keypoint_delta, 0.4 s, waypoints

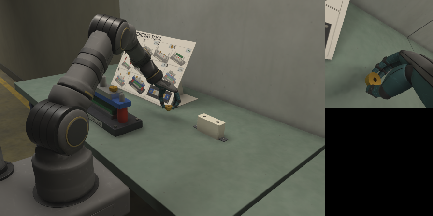R 33 443 1040, 0 100 0, 100 0 -5, 23, tips 13 21 105, 21 57 106, 6 56 105. Base. Camera 500, 1 40 92, 100 -2 0

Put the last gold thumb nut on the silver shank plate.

R410382482515500495485500502t501515496i499491498m500493498 B500500500
